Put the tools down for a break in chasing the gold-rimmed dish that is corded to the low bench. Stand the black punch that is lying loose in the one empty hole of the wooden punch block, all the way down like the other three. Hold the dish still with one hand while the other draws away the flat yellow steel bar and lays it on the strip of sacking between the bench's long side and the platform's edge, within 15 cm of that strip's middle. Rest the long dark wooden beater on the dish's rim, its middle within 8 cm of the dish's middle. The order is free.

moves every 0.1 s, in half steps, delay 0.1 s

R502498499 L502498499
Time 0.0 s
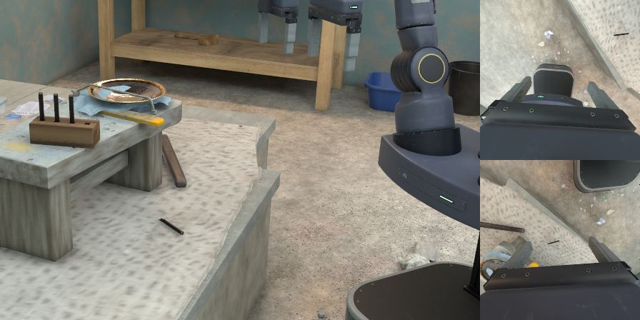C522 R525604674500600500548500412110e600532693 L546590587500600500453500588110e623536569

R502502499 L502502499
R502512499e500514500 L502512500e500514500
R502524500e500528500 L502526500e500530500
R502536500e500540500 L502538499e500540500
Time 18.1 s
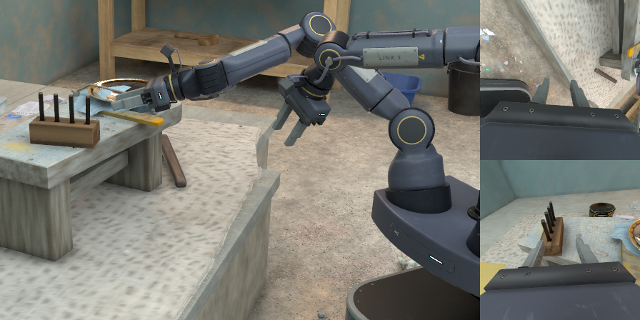C522 R432636653407536500503507600060e551597695 L526639615460585533450449570040e622574569

R526508535494516466500 L457522560526488527500
R527508533493514468500 L457520558524490526500
R526508535493514468500 L458520556524490526500
R526508535493514468500 L459520558524490526500
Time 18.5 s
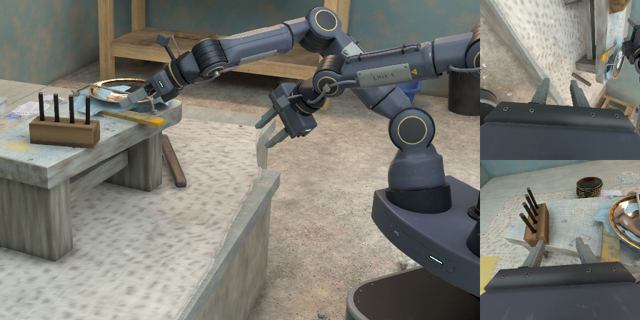C522 R437638661418557508516509598060e553596695 L516644628442569543456428554040e617577571

R528508536494516466500 L457520558524488526500
R528508536494516466500 L458518556524490526500
R528508536493514468500 L460520556524490526500
R527506533495514468500 L460518554524488526500
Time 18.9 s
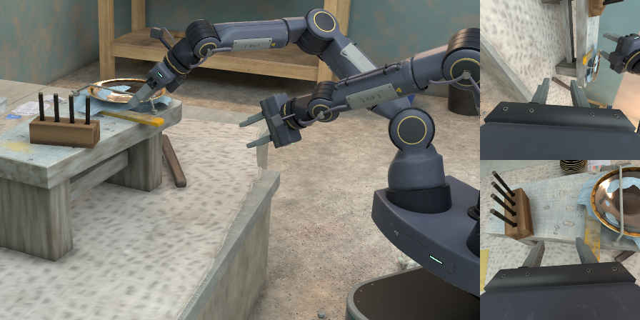C522 R443640669436576512529509595060e551598695 L506648640427548549467413537040e607583574

R528506536495516468500 L460518556524488526500
R529506534493516468500 L458518554524490526500
R529502534493514469500 L461518552524490526500
R529500532495514470500 L460518554524490526500
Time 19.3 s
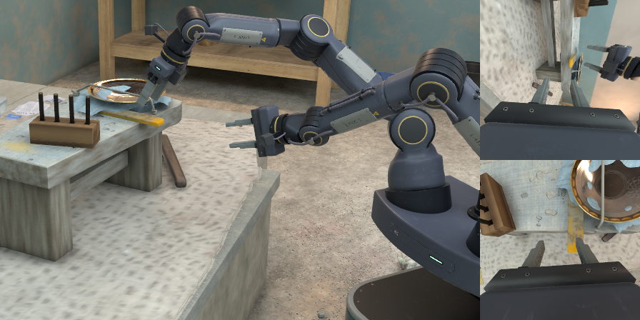C522 R448642677458590514541505591060e547602692 L497653652416524549483403518040e594596578

R524504528498512475500 L461516552523490524500
R517514525498508481500 L459514550522492522500
R506524518498504489500 L456510545517494516500e464572547
R497528512499502496500 L454506538511496513500e476562548
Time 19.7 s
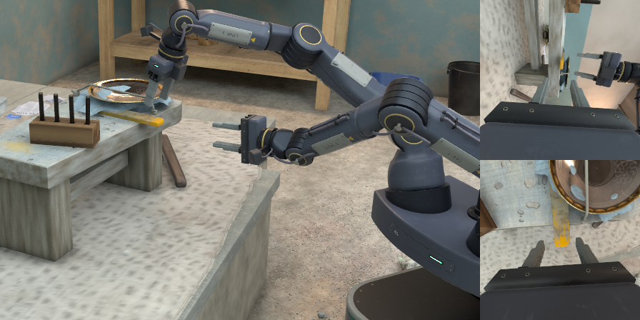C522 R452644682472595515546500589060e544605689 L489656662411506546496400504040e586609584

R494524507 L458502531e484548539
R497516503 L461500524e489540530
R500506500 L472496516
L484500508500500500500
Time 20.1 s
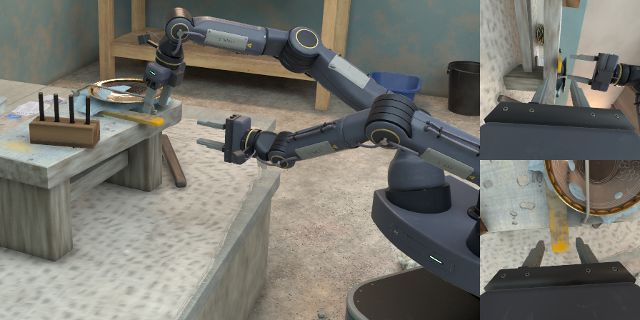C522 R450649683473595514547500588060e542608690 L479657668411500545500400500040e582621593

L493496504
L500498502
hold
hold
hold
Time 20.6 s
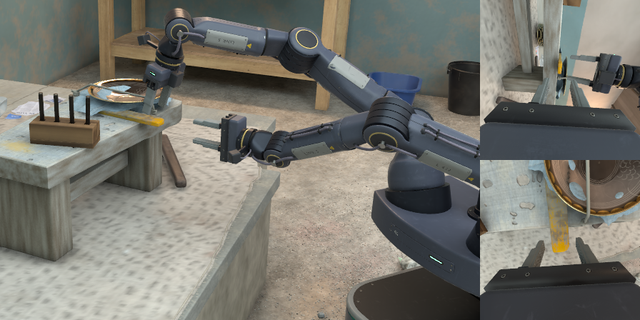C522 R450649683473595515547500588060e542608690 L478657669411500545500400500040e581622594

hold
L502496499
L504494499
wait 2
R502498500
hold
R502504500
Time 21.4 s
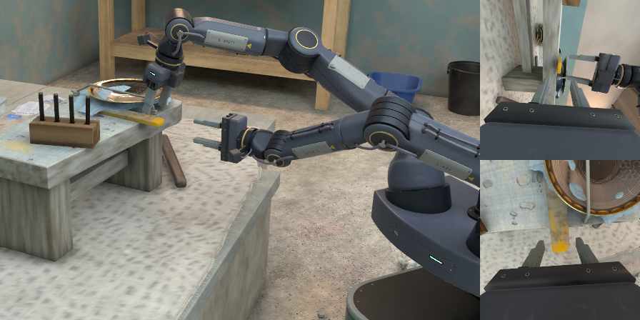C522 R450649683473595515547500588060e542608690 L478656669411500545500400500040e581621594

R500510500
R496518501
R493524504
R493528504
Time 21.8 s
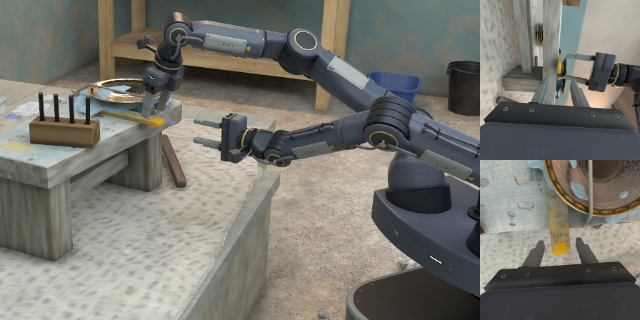C522 R449653684473595514547500588060e541610690 L478656669411500545500400500040e581621594

R495528505
R495522503
R498512501
R500504500
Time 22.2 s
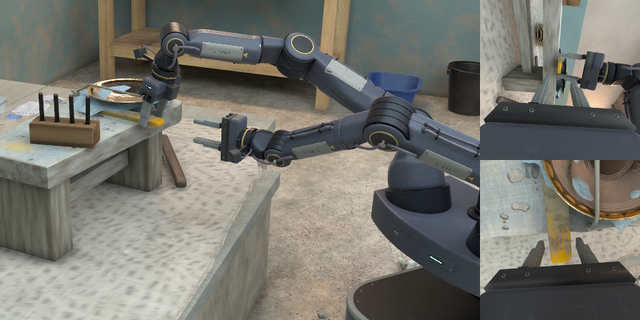C522 R448659684473595514547500588060e540612691 L478656669411500545500400500040e581621594

hold
hold
hold
R502496499500502500460
R502496499500502500460
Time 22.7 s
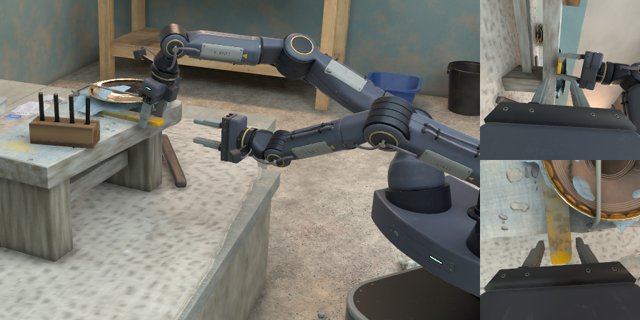C522 R448659684473595515547500588060e540612691 L478656669411500545500400500040e581621594

R502498499500500500460
R502498500
R502498500500500500460
R502496499500500500460
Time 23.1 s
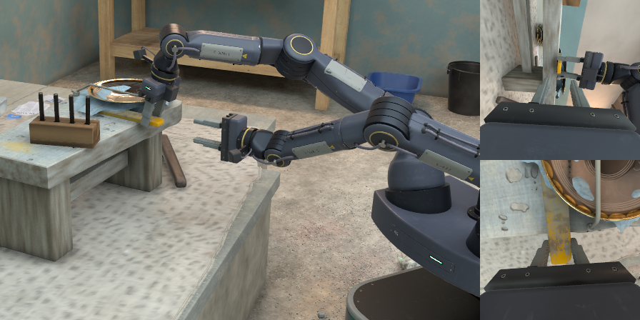C522 R448659684473595515547500588040e540612691 L478656669411500545500400500040e581621594

hold
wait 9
R507496496
R512496493
R521494489
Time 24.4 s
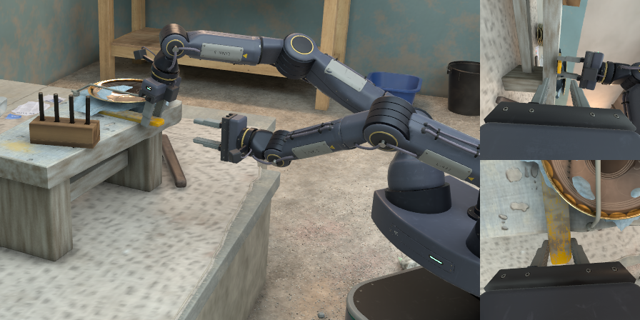C522 R448659684473595515548500588040e540612691 L478656669411500545500400500040e581621594

R526494486
R528494484
R528494484
R522492487
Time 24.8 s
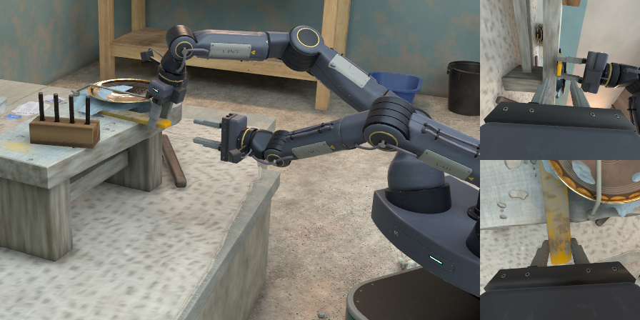C522 R454659681473595515547500588040e545607695 L478656669411500545500400500040e582621594

R514492491
R509494496
hold
hold
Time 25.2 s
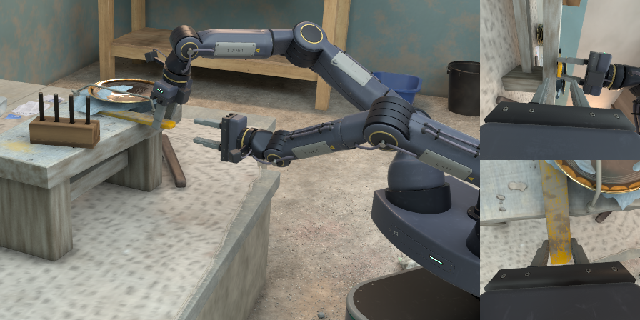C522 R455659680473595515547500588040e546605696 L478656669411500545500400500040e582621594

hold
R502494499 L495498503
L488498505
L479498511
L468496515
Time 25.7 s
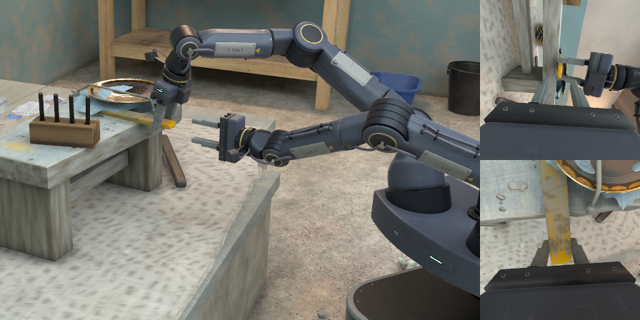C522 R455659680473595515547500588040e546605696 L476657670411500545500400500040e581624596

L463498518
L463498518
L465498518
L467498517
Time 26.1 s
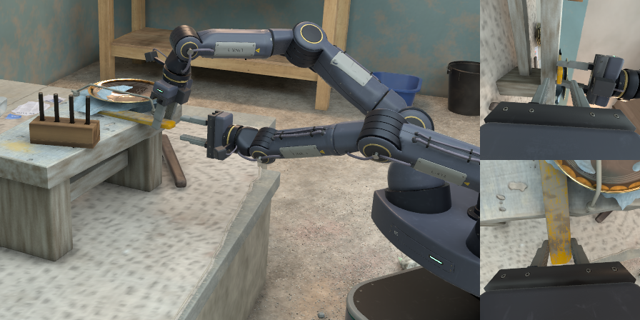C522 R455659680473595515547500588040e546605696 L467657674411500545500400500040e580635604

L474496512
L484498506
hold
hold
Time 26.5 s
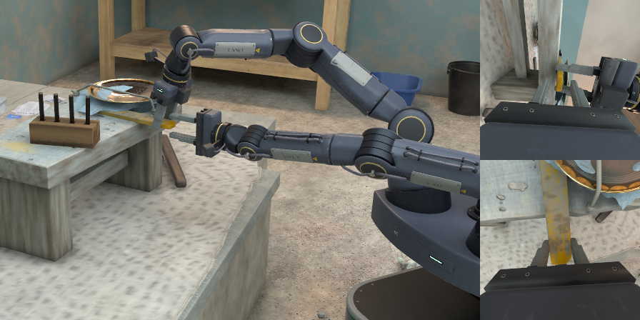C522 R455659680473595514547500588040e546605696 L462657676411500545500400500040e582647612

hold
hold
hold
L506496499
hold
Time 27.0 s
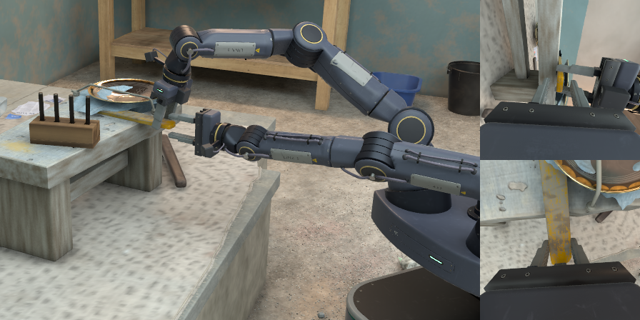C522 R455659680473595515547500588040e546605696 L462657676411500545500400500040e582646611

hold
hold
L504496499500498500460
hold
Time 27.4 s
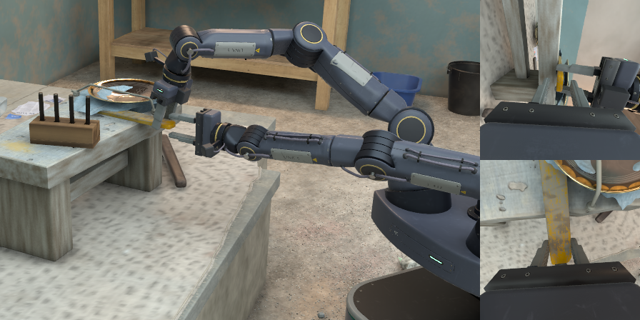C522 R455659680473595515547500588040e546605696 L462657676410500545500400500040e582646611

hold
hold
hold
hold
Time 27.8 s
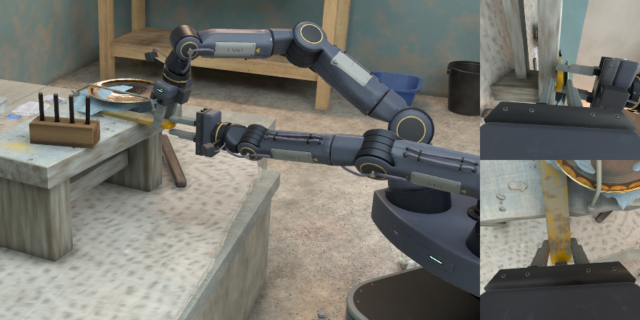C522 R455659680473595514547500588040e546605696 L462657676410500544500400500012e582645611

hold
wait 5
L503496497
hold
hold
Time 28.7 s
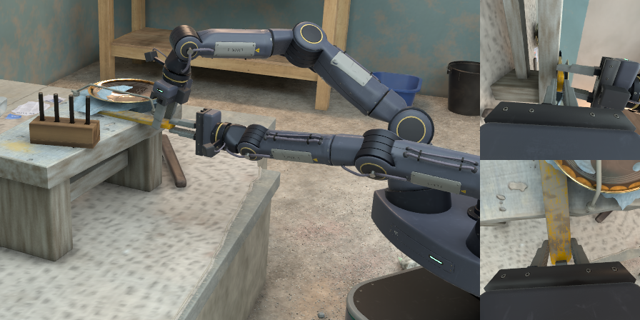C522 R455659680474595514547500588040e546605695 L462657676410501544500400500012e582645611

hold
R504494501501500502516
hold
R504494501500500500500
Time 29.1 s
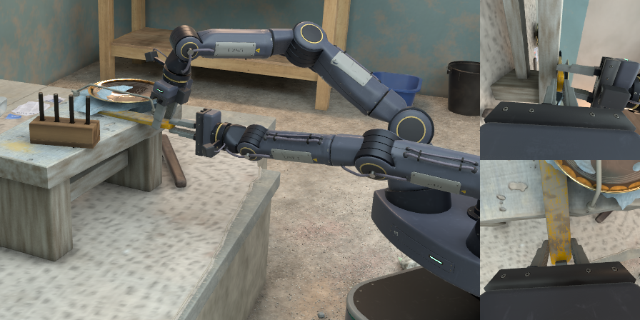C522 R455658680473595515548500588045e546605696 L462657676410501544499400500012e582645611

hold
hold
hold
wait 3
L504494499501500502500
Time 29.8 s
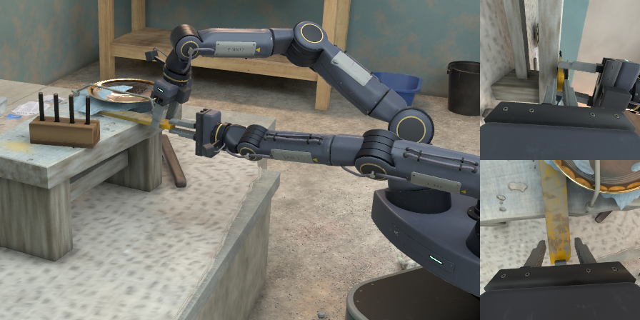C522 R455658680473595515547500588056e546605696 L462657676410501544499400500012e582645611

R500500498
hold
R502498500
hold
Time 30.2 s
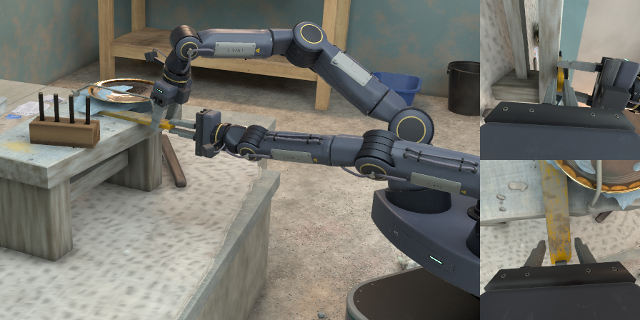C522 R455659680473595515547500588056e546605696 L462657676410501544500400500012e582645611

hold
R502480499
R502462499
R502456499
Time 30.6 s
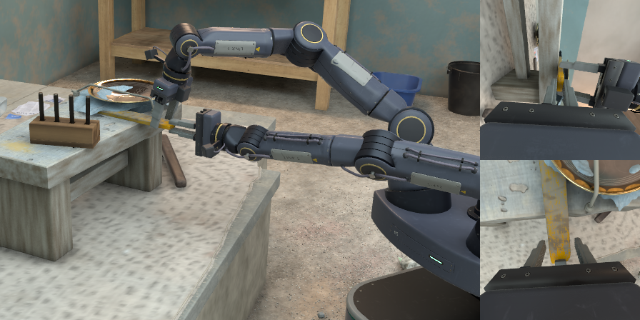C522 R455655680473595515547500588056e546605695 L462657676410501544500400500012e582645611

R502462500 L504494499
R502474499
hold
hold
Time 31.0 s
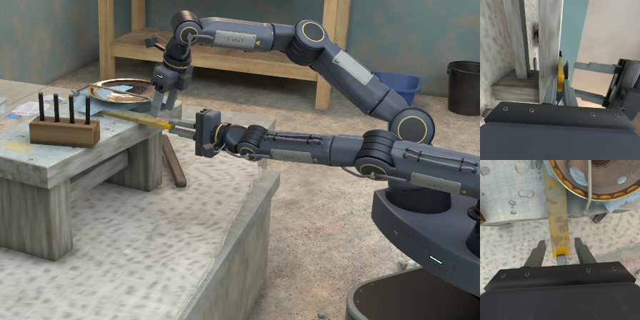C522 R455650680473595515547500588056e546604693 L462657676410500544500400500012e582646611

hold
R501490502500500502466
R501480504
R496472516503498505500
R489470528504496507500
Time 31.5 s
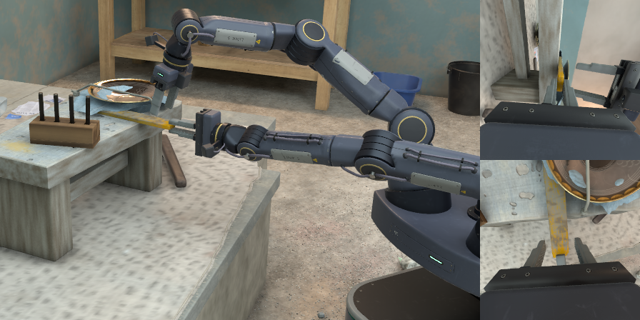C522 R455648680473595514547500588056e546603693 L462657676410501544500400500012e582646611

R480468549505494512500
R472468563506492516500
R470470573508492518500
R472476572508492516500
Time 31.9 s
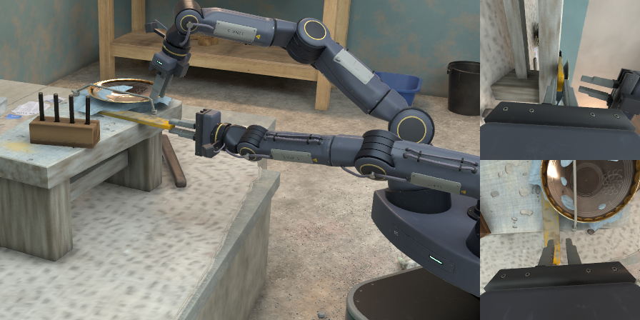C522 R451642690464592517543500590022e547603695 L462657676410500544500400500012e582646611

R476478572506494516500
R479484571505494514500
R480494567505496512500
R481508553504496509500
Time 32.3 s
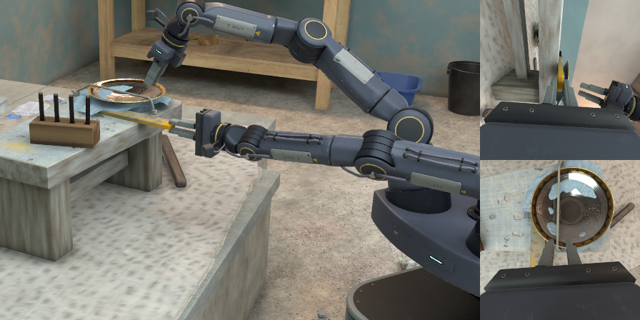C522 R444638708453586519538501592022e548605701 L462657676410501544499400500012e582645611

R484518539
R488526524501500504500
R491536512501500502500
R492538506
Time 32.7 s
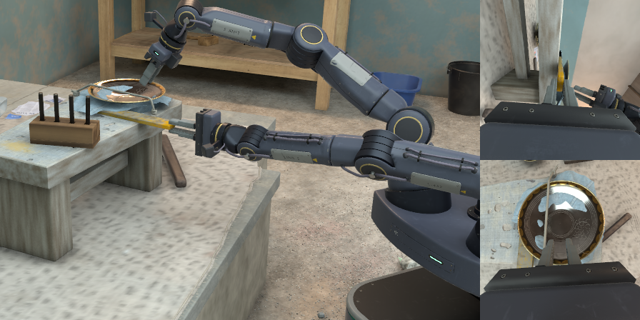C522 R440643716449584520537501593022e547609703 L462657676410501544500400500012e582645611

R493536502
R495532503
R498520501
R500510500
